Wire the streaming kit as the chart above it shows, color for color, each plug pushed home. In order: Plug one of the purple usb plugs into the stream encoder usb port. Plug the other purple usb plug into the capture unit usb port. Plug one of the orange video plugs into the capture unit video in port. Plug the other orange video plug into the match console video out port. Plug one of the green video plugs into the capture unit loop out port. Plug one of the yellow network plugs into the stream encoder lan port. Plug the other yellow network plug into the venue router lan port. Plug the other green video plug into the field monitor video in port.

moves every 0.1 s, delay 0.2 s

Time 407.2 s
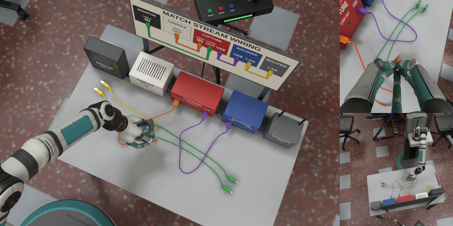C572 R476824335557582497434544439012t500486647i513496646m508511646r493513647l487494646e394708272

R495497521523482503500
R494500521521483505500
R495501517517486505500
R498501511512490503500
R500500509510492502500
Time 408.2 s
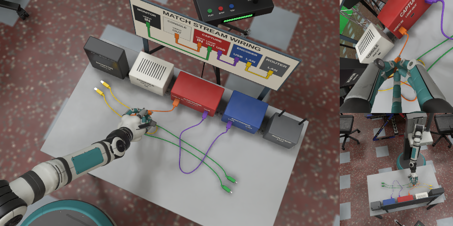C572 R471825357529565570456574449012t500486647i513496646m508511646r493513647l487494646e403709265

R496511522519484509500
R497512522520483508500
R499514521520483507500
R500516520518485506500
R500517519516487505500
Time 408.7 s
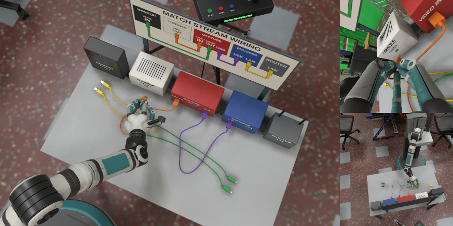C572 R469830369496538592457583464012t500486647i513496646m508511646r493513647l487494646e420727272

R500515515511491502500
R501512511506496500500
R500506506
hold
hold
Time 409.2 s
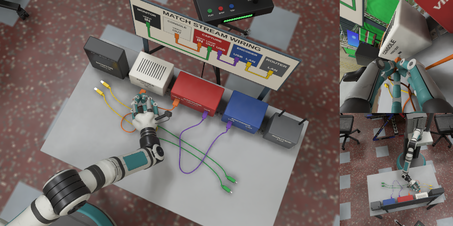C572 R469837377482522596458586472012t500486647i513496646m508511646r493513647l487494646e428745277

hold
R501500502501498501500
R503500504502497502500
R503501504502498501500
R502500503
R500499502501500500500
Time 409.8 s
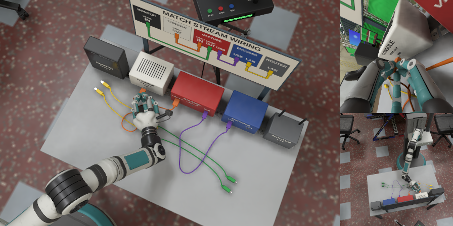C572 R470837378479520596458586472012t500486647i513496646m508511646r493513647l487494646e429748277

R500498502
R501499502
R501500502
R500500502501500499500
hold
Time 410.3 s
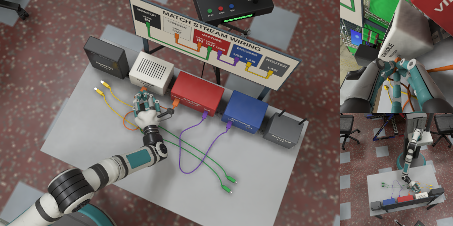C572 R470837379479519596458587473012t500486647i513496646m508511646r493513647l487494646e429750278

R500499501500500500500
hold
hold
R499499500499508498500
R498498499498515497500
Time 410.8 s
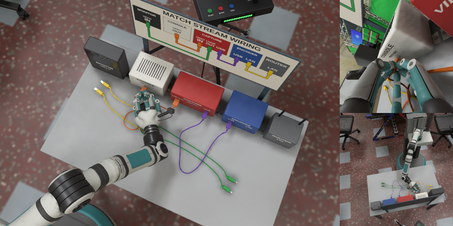C572 R471837380478519596458587473012t500486647i513496646m508511646r493513647l487494646e429750278

R497498498498518496500
R498499498498519495500r500497499
R498499498498519495500
R499498498498519496500
R499499499499519496500
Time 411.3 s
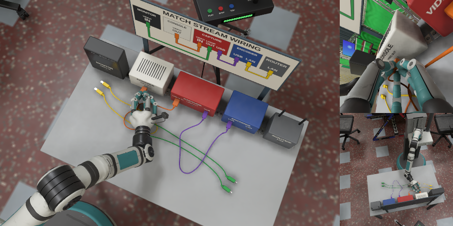C572 R470837379506522597458589482013t500486647i513496646m508510646r492514647l486494646e422739280

R499499499499518496500
R500499500499511497500t500499500i502499501m501502501r500498499l500502500
Rr500497499l499502500
R502498500r499497499
hold
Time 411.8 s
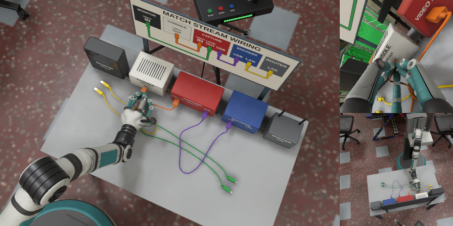C572 R470837378531523592459591491013t500486646i513496646m508511646r492514647l486494647e416734283

R500499499500500500500r499496499l500502500
Rl501503500
hold
Rr500496499
Rl502504499
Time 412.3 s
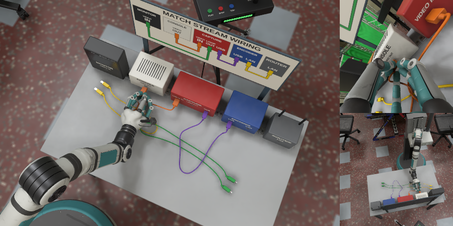C572 R470837378531524592459591490014t500485646i514495646m508512647r491513647l484494647e416734283

hold
Rr500496499l502504498
hold
Rr500495499l502504498
Rr499495499l503505498
hold
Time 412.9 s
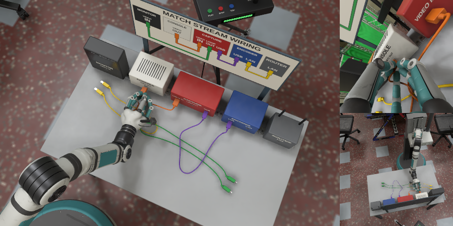C572 R470837378531524592459591490014t500485646i514495646m508512647r492513647l485494647e416734283

Rl503505497
hold
Rr499495498l504506497
hold
hold
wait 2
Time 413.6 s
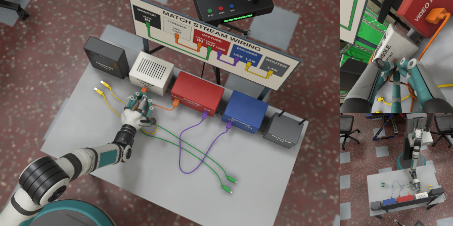C572 R470837378531524592459591490013t500485646i514495646m508512647r492512647l485494647e416734283

Rr498495499l505507497
hold
hold
hold
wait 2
Rr497494498l506507496
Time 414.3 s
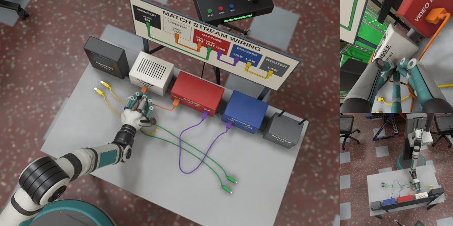C572 R470837378531524592459591491014t500485646i514495646m508512647r492513647l485495647e416734283

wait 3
Rl506508496
hold
Rl507508496
hold
Rr497493499
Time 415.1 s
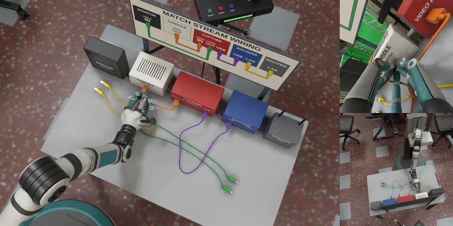C572 R470837378531523592459591491014t500485646i514495646m508512647r492513646l485495647e416734283

hold
Rl507508495
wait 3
Rr496493498
hold
hold
Rl507508494
Rr496492498
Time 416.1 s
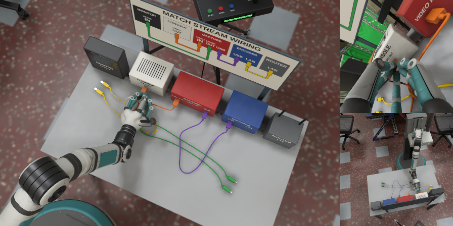C572 R470837378531523592459591491014t500485646i514495646m508512647r492513647l485495647e416734283

hold
hold
Rl508509495
hold
hold
hold
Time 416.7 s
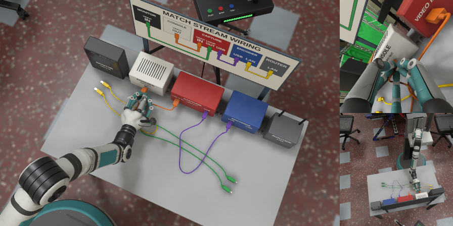C572 R470837378531523592459591491013t500485646i514495646m508512647r491512646l485495647e416734283

hold
hold
Rl508509494
hold
hold
hold
Rl508510494
hold
Rr496492499
hold
hold
hold
Rr495493498
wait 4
Rl509510494
hold
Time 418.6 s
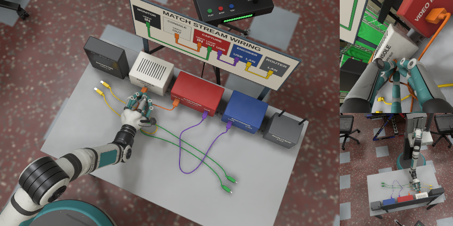C572 R470837378531523592459591491014t500485646i514495646m508512647r491513647l486495647e416734283

hold
hold
hold
Rr496492498
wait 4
Rr496491498
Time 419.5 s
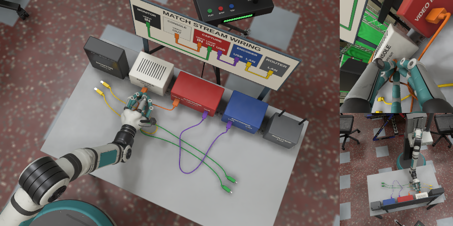C572 R470837378531523592459591491014t500485646i514495646m508512647r491512647l486495647e416734283

hold
hold
Rl508510494
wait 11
Rr497491498
hold
Rl507509493
hold
hold
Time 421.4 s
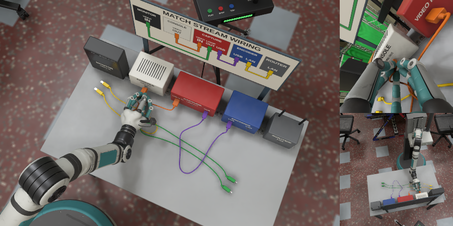C572 R470837378531524592459591490013t500485646i514495646m508512647r491512647l486495647e416734283

hold
Rl508510494
hold
Rl508510495
hold
Rr496492498
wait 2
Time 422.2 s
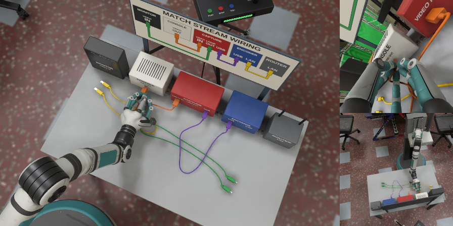C572 R470837377531524592459591490013t500485646i514495646m508512647r491512647l486496646e416734283

hold
Rr496492497
hold
Rl508509495
Rr497492498l508509495
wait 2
Rl507508495
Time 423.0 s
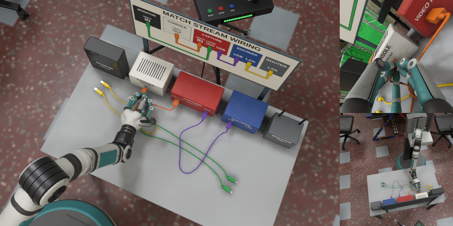C572 R470837378531524592459591490014t500485646i514495646m508512647r491512646l487496646e416734283

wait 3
Rl506508495
hold
Rl506507496
hold
hold
Rr498492498l506507496
hold
Rl505507496
Rr498493498
hold
hold
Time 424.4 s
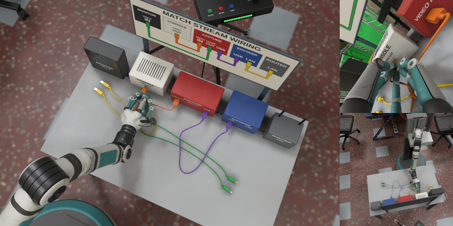C572 R470837378531524592459591490013t500485646i514495646m508512647r491511647l487496646e416734283

Rl504506496
hold
Rr498494498l504506497
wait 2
Rl504506497
Rr499495498
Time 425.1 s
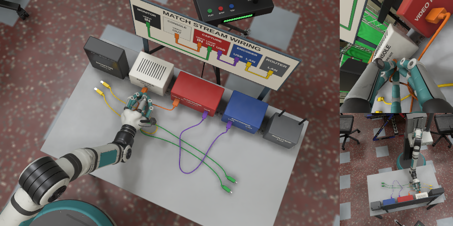C572 R470837378531524592459591490013t500485646i514495646m508512647r491511646l487496646e416734283

hold
Rr499495499l503506498
hold
Rr499495499
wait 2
Rr499496499
Rl502505498
hold
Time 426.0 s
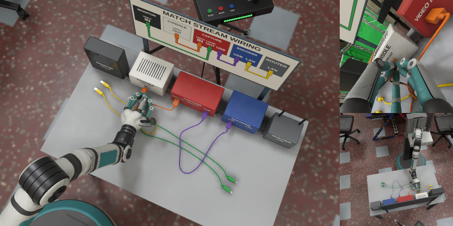C572 R470837378531524592459591490013t500485646i514495646m508512647r491511646l486496646e416734283

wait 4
Rr500496499l501505498
hold
Rr500497499l501505499
R500499500500501502500
R500499500501503507500
R499499501501504511500l501504499
R499499501502505514500
R499498500502506516500
R499499500503507516500l500504499
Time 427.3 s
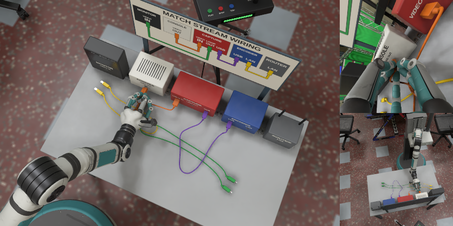C572 R470838378532527591446584494013t500485646i514495646m508512647r491512646l487496646e414733283

R499499500504507516500
R499500500504507516500
R499499501504506513500l500503499
hold
R500499500501501502500
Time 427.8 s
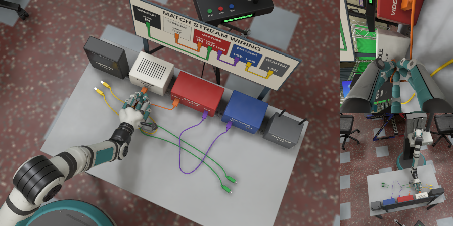C572 R469838378534530589425566506013t500485646i514495646m508512647r491512646l486496646e413731283

Rl500503500
Rr499498500
hold
R500499501501501500500m500499500r500499500l500501500
R499498501503502501500t500503498i495502497m496495497r503495497l505501497
R498498501504503501500t500507496i489504494m493490494r507491494l511503494
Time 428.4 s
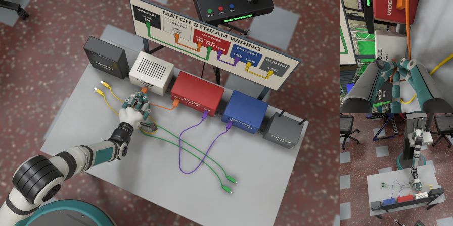C572 R469838378534530589424565507013t500485646i514495646m509512647r491512647l486496646e413731283

R497498501505503501500t500511494i484506490m490486490r510486490l516506490
R497499500506503501500i488504493m492489492r508488492l513506492
R497499499505502501500t500509495i488504492m493489491r507487491l513506491
R497498499503502501500l513506491
R499498499502501501500i488505492m493489491r507487491l514506491
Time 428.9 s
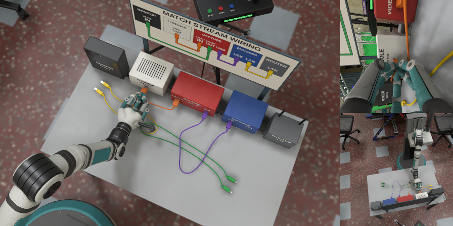C572 R468837378538523590423562516004t500489644i509496644m504507644r495510644l490495645e412733285

R499498499t500510494i487505491
R500499499m492488491r507487490l514506490
Rr507486490l515506490
Rt500511494i486505491r508486490
Rm492487490
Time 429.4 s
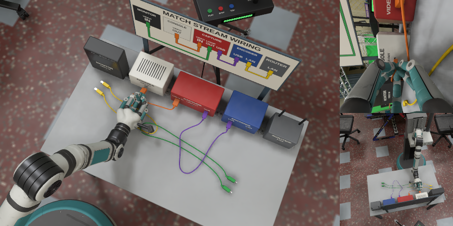C572 R468837378539522590423561518004t500489645i509496643m504507644r496509644l491495644e412733286

Rt500511493i486505490r508485489l516507489
Rm491487489
hold
hold
hold
hold
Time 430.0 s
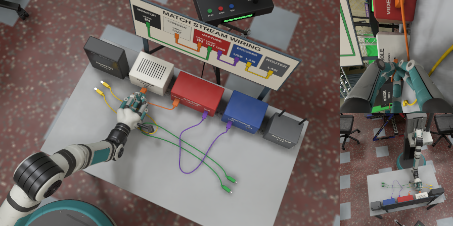C572 R468837378539522590423561518004t500489645i508497643m504507644r496509644l491496644e412733286

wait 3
R500499499503501502500
R500500499506501504500
R500501499508501506500
R500501499509501506500
hold
R499499499502500501500
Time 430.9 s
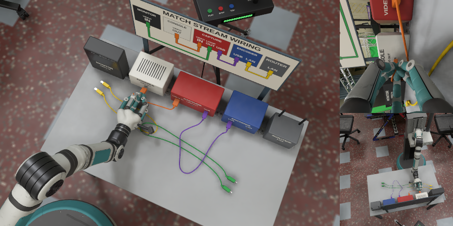C572 R468837378539517591420554524004t500489645i508497643m504507644r496509644l491496644e414737287

hold
hold
hold
R500499500502501503500
R500499500504502506500
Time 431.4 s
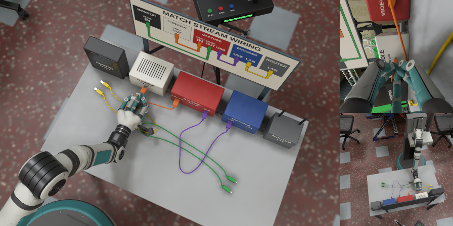C572 R468837378539514591418551526004t500489645i508497643m504507644r496509644l491496644e414737287

R501499501
R501499501502501502500
R501499502
R501500503501500500500
hold
